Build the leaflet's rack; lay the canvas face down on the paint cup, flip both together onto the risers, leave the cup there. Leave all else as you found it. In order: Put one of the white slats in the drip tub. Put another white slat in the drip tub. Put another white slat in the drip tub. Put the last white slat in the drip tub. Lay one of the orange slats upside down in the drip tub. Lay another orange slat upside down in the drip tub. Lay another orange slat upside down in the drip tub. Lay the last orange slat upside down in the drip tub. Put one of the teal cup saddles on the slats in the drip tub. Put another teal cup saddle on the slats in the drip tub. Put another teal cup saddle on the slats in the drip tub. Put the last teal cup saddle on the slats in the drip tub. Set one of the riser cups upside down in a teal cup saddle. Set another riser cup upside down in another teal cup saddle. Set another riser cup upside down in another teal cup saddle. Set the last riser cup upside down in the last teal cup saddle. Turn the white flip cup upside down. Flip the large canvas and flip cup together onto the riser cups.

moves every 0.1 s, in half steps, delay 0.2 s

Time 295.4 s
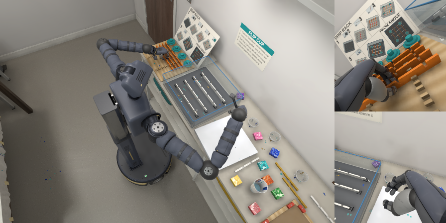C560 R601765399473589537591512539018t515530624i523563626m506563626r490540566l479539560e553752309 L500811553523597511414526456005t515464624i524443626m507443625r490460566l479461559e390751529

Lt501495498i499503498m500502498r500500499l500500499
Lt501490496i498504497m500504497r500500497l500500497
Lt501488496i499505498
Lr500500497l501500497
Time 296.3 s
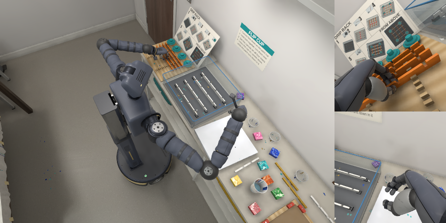C560 R601765399473589537591512539018t515530624i523563626m506563626r490540566l479539560e553752309 L500811554523597512414526456002t515462624i524445626m506445624r491460561l479460555e390751529

R488492523512504507500e500496500 L501462498496500500500e495498497
R484490535517506510500 L503440495491500499500e491500495
R480488541522508513500 L504414493485500498500r499499499l500499499e493500496
R477488547524510514500 L506396490477498496500
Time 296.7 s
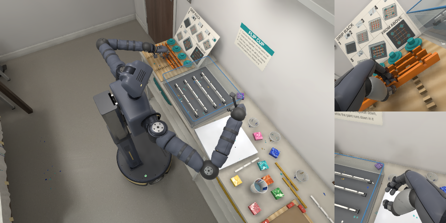C560 R599763403470585544592513537018t515530624i523563626m506563626r490540566l479539560e553752309 L500805553524597509414525455002t515462624i523445626m506445625r491460558l479460552e389750529

R477486547524510514500 L512392484473498495500
R477486547524508514500 L519396476472500497500r500499499l500499499
R477486549524508514500 L534408462468500495500
R477488549526508515500 L552424449465500493500
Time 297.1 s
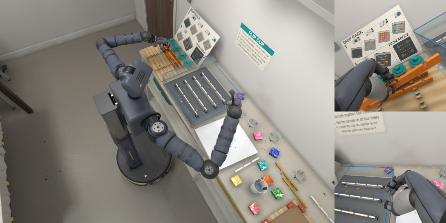C560 R593760414465572560593517533018t515530624i523563626m506563626r490540566l479539560e554753310 L502783550527596493415520450002t514462624i523446626m506445625r490459557l479459552e389750528

R477488549526510515500 L566436437460500492500r500498499
R477488547524510514500 L576444429457500493500
R477488547524508514500 L578448425457498493500
R476488548524508514500 L578448425459498491500
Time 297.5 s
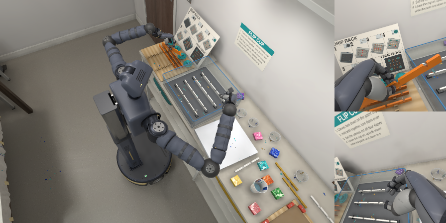C560 R588757426462555574593522531018t515530624i523563626m506563626r490540566l479539560e555755312 L515766537531589466416509446002t514462624i523446626m506445625r490458556l478458551e400750534

R476488548524510514500 L578448425459498491500e571490517
R476488548524510514500 L577450427459498491500e573486514
R476488548526508515500e512510519 L573456425459500491500
R476488548524508514500e513508522 L572464422459500491500
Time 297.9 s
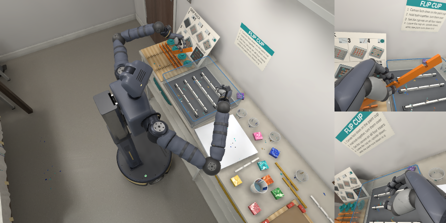C560 R583753437463536585592527529018t515530624i523563626m506563626r490540566l479539560e557757315 L532754519537572441417496444002t514462624i523446626m506445625r490457556l478458551e417749540

R477488547522508513500 L569476420460498492500
R480492541521508512500 L565488420460498492500
R485494528515506509500 L561496418459498491500
R492494516509504505500 L559496417459498491500
